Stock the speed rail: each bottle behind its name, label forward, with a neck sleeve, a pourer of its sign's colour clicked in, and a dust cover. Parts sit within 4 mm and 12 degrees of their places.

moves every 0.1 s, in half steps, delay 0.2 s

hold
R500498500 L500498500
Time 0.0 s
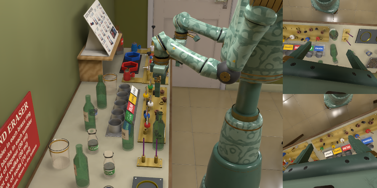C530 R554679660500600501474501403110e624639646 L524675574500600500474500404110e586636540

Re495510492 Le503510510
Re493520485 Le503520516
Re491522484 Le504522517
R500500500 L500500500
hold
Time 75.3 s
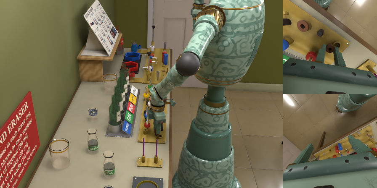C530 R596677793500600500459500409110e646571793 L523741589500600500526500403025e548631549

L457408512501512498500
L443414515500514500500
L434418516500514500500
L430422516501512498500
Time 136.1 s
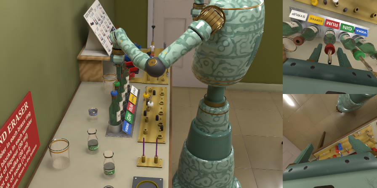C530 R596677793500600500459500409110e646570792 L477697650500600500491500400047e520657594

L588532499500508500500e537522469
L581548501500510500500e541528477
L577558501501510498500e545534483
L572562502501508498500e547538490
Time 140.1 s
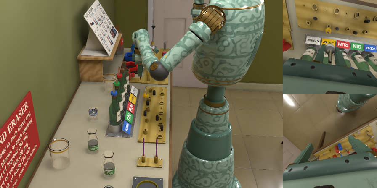C530 R596677793500600501459501409110e646570792 L504705671501600499483500401029e523666606

L451444567502496501500
L444450562502494501500
L440458558500494500500
L444476541499494502500
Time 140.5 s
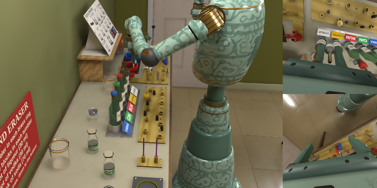C530 R596677793500600501459501409110e646570793 L492691688501600500488500401029e514655622

L453492523501496503500e502490541
L472500507
hold
L499500497
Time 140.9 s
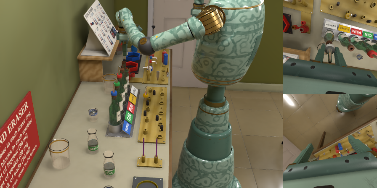C530 R596678793500600500459500409110e646570792 L480685698501600499492500400029e511648635

hold
L502502501
L504514500
L506528496
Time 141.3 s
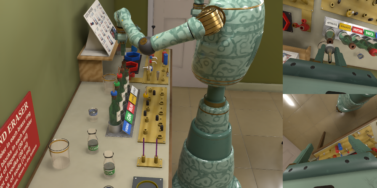C530 R596677793500600500459500409110e646570792 L479686698501600500492500400029e511648636

L503534497
L501534498
L503534499
L502532501
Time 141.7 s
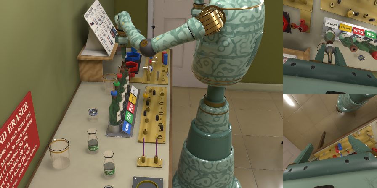C530 R596677793500600500459500409110e646571792 L479691697501600500492500400029e513651635

L500530500
L501528498
L501534496
L501544496
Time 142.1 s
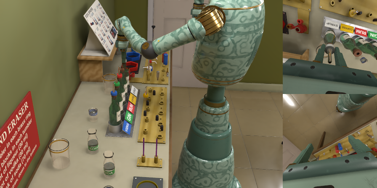C530 R596677793500600500459500409110e646570792 L479697698501600500492500400029e515654636

L501544496
L501544496
hold
hold
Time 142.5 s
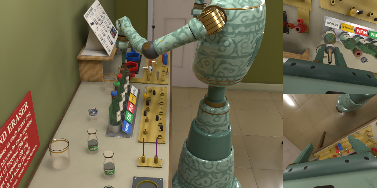C530 R597677793500600501459500409110e646571792 L479697698499600501492501400029e515654636

L501524496
L501506496498500495518
L501502496499500497500
hold
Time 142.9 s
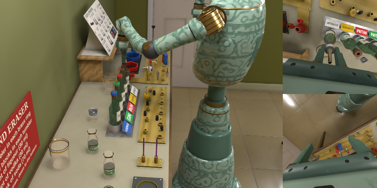C530 R597678793500600500459500409110e646571792 L479697698499600500492500400029e515654636

hold
hold
hold
hold
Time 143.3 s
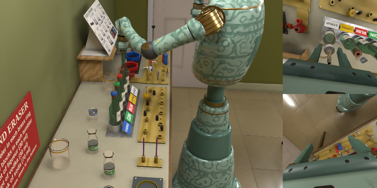C530 R596677793500600500459500409110e646571792 L479698697500600500492500400047e515654635

L525494497500504500500
L552492492500510500500e508520478
L571502482500514500500
L578518469501518498500
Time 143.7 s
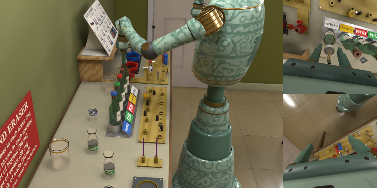C530 R596677793500600500459500409110e646570792 L480697697500600500492500400047e515655634

L572536457501520498500
L560550448498518499500
L551558444498518499500e539546442
L546564445499518497500
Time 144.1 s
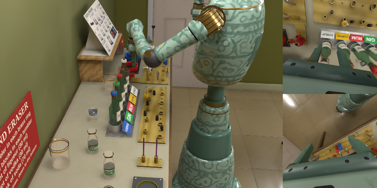C530 R596677793500600500459500409110e646570792 L497701691500600500478500402047e518662624

L541566447501516498500
L535566451500516500500
L527556461500514500500
L517542477500510500500
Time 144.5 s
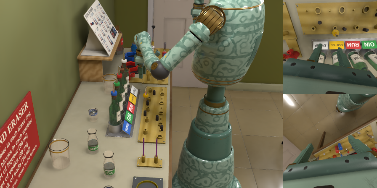C530 R596677793500600500459500409110e646571792 L506712681501600500467500406047e527671611

L508524490
L501508496
hold
hold
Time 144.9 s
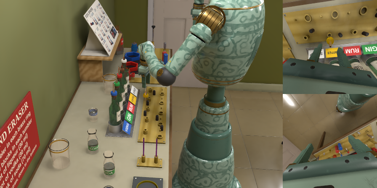C530 R596677793500600500459500409110e646570792 L511724674500600500458500409047e533674605

L501522498
L501544498498500499500
L503552499
L502554501
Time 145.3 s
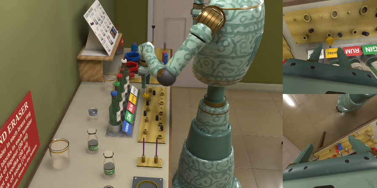C530 R596677793500600500459500409110e646570792 L511724674500600500459500409047e534675605

L500552500
L501542498
L501524498
L500508500
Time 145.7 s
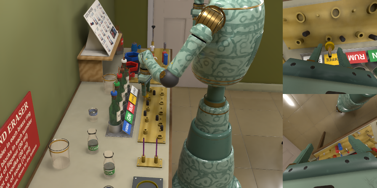C530 R596677793500600500459500409110e646570792 L511738673501600499459500409047e537678607

hold
L502498501500500500460
L500498500500500500460
L500500500500500500470
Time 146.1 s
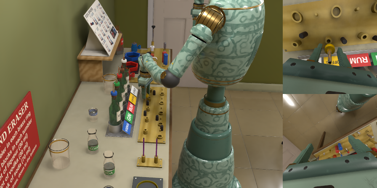C530 R596677793500600500459500409110e646570792 L511741673501600499459500409047e538678607

hold
hold
hold
L500468500500496500500
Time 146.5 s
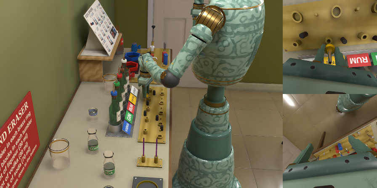C530 R596677793500600500459500409110e646570792 L511741673501600499459500409029e538678607

L498436499500492500500
L492414499500490500500
L483402500500488500500
L473400498500486500500e461470502
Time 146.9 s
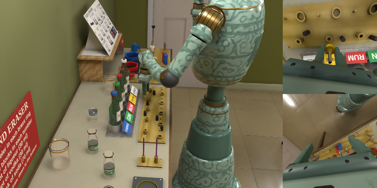C530 R596677793500600500459500409110e646571792 L511734673501600500461500408029e537677606

L467400498500486500500e454462504
L460402498498486499500e443450504
L454404498498486499500e438440505
L447408499500484500500e443436504
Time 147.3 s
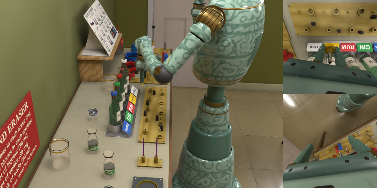C530 R596677793500600500459500409110e646570792 L506713673500600500470500405029e528671606

L440414501501484498500e450436509
L427428500501484498500e458444516
L420448502500484500500e469458525
L426470504499488502500
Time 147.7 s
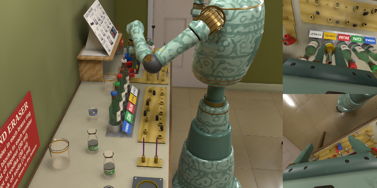C530 R596677793500600500459500409110e646570792 L494693673501600500482500402029e516657607

L441488503499492502500
L467498503
L489500500501498503500
hold
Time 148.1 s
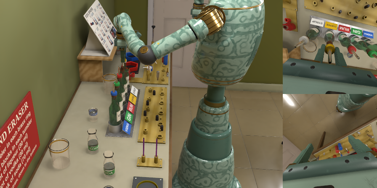C530 R596677793500600500459500409110e646570792 L480685674501600499490499400029e511650613

L503500499500500500500
hold
L500502500
L503514499
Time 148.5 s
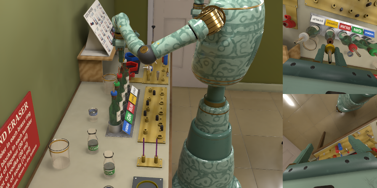C530 R596677793500600500459500409110e646570792 L477685674500600500492500400029e511650613

L505528498
L505534498
L503534499
L501534498e517526506
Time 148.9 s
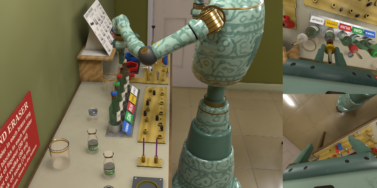C530 R596677793500600500459500409110e646570792 L478689674501600499492500400029e512652613

L501534498e517526506
L503530499e513522505
L503528499
L501534498
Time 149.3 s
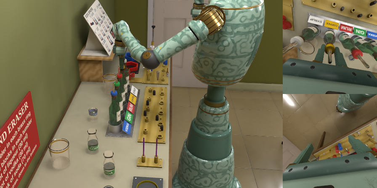C530 R596678793500600500459500409110e646570792 L478696673501600500492500400029e515657614

L501542498
L501544496
hold
hold
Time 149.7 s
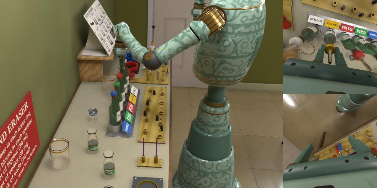C530 R597677793500600500459500409110e646571792 L478697674499600500492500400029e516659615

L501524496
L501506496499500497518
L501502498
hold
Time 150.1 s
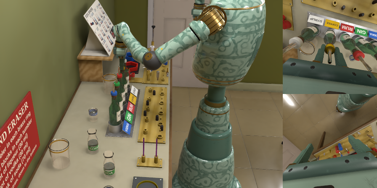C530 R597678793500600500459500409110e646571792 L478697674499600500492500400029e516659615

hold
hold
hold
hold
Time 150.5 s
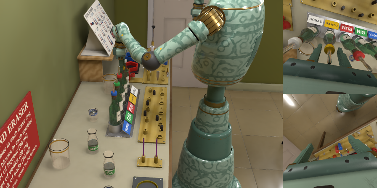C530 R596677793500600500459500409110e646571792 L478698674500600500492500400047e516658614

L501500498
hold
hold
hold
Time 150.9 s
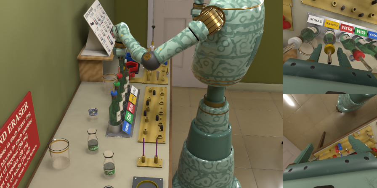C530 R596677793500600500459500409110e646571792 L478698674500600500492500400047e516658614

L531498497500500500497
L564500494
L586512487500500500496e522518459
L594526482501500498495e531528458
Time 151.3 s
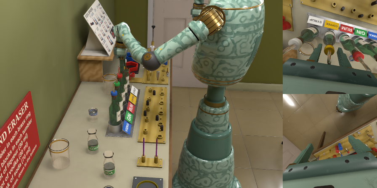C530 R596678793500600500459500409110e646571792 L480697673500600500492500400046e516659612

L590550476e541538458
L574570472499498497497e553544462
L560584471
L549592472
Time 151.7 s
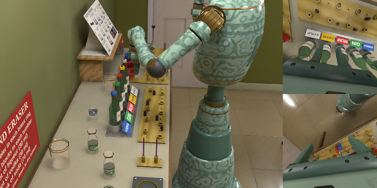C530 R596678793500600500459500409110e646571792 L499703670500600500492500400039e523665603

L540596472
L534594477500500500496
L523580485
L514562492
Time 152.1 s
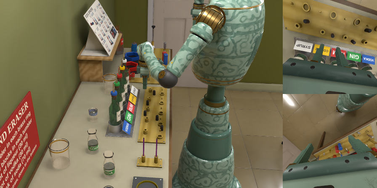C530 R596677793500600500459500409110e646570792 L510721664501600500492500400036e536674596

L505534498
hold
L500500500
hold
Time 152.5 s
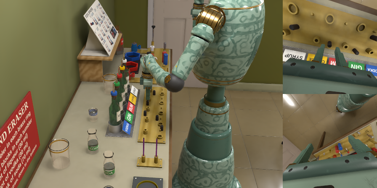C530 R596677793500600500459500409110e646570792 L514737662501600500492500400032e542677595

L500502500
L498516499
L498534499500502500500
L498536499
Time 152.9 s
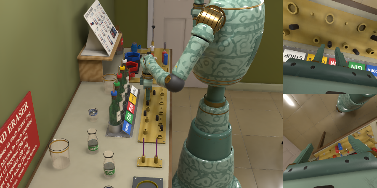C530 R596677793500600500459500409110e646570792 L514737662501600500492500400032e542677595

L500530500
L502516501
hold
L500500500
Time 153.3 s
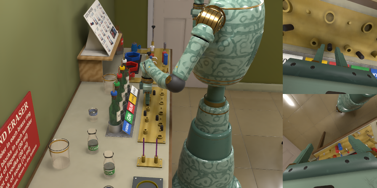C530 R596677793500600500459500409110e646570792 L513744662501600500492500400032e543679597

L500500500502500501477
hold
hold
hold
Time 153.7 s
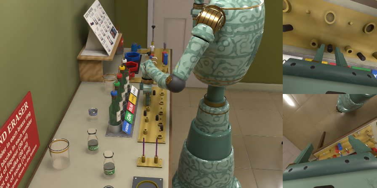C530 R596677793500600500459500409110e646570792 L514745662501600500492500400024e544679597

hold
L501500498500500500494
hold
hold
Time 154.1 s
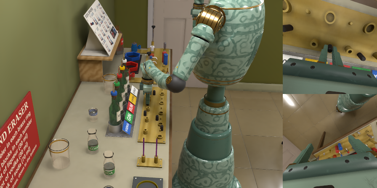C530 R596677793500600500459500409110e646570792 L514745662501600501492501400015e544679597

hold
L500468500
L498434499
L488410498
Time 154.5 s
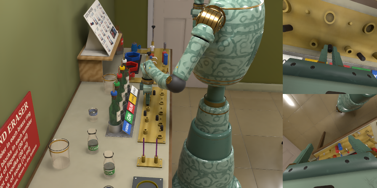C530 R596677793500600500459500409110e646570793 L514745662501600501492501400015e544679597

L479398494
L469396492498500499500e457470495
L459398491e452464497
L455400489
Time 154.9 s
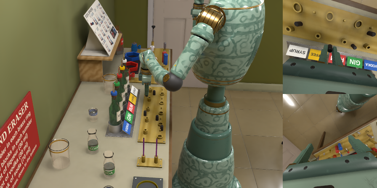C530 R596677793500600500459500409110e646570793 L511727661500600501491501400015e538674593

L452400486
L450402485
L448404485
L448406485500500500500e455438496
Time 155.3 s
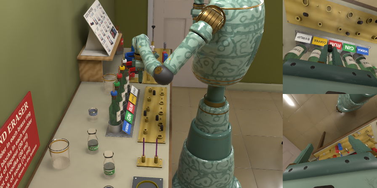C530 R596677793500600500459500409110e646570793 L502705658500600500492500400015e527664592

L446408484e460440500
L439414481
L431424478e467432496
L436454478e479454499
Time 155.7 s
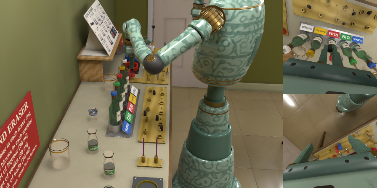C530 R596678793500600500459500409110e646571792 L490685655500600500492500400015e516650591

L444480479
L468496488
L491498496
hold
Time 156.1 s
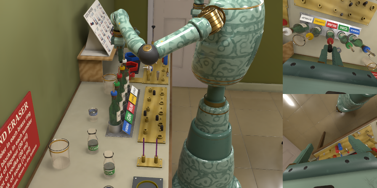C530 R596678793500600500459500409110e646571792 L476674650501600500492500400015e511640591

hold
hold
hold
L502514501
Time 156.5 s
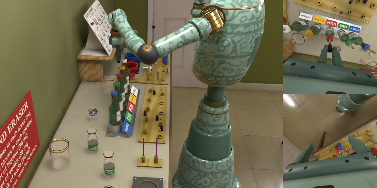C530 R596677793500600500459500409110e646570792 L475674650500600500492500400015e511640591

L502528501
L500534500
L501534498
L503534499
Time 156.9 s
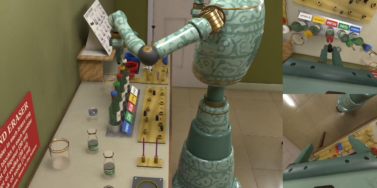C530 R596677793500600500459500409110e646570792 L475676650500600500492500400015e512642591

L503536499e513530505
L501540498
L500536500
L501524498
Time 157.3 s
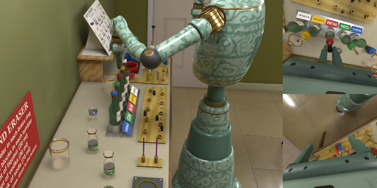C530 R596677793500600500459500409110e646571792 L475683650500600500492500400015e514647592

hold
hold
L503512499
L503504499499500497518
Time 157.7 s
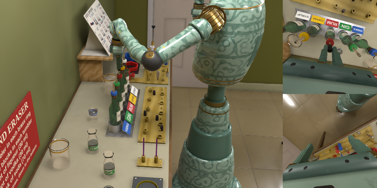C530 R596678793500600500459500409110e646571792 L475685650499600500492500400015e515649592

L501502498
hold
hold
hold
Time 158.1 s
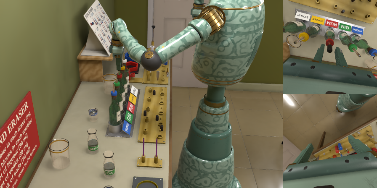C530 R596678793500600500459500409110e646571792 L475685650500600500492500400033e515648592

hold
hold
L529498498500496500500
L562500494500492500500
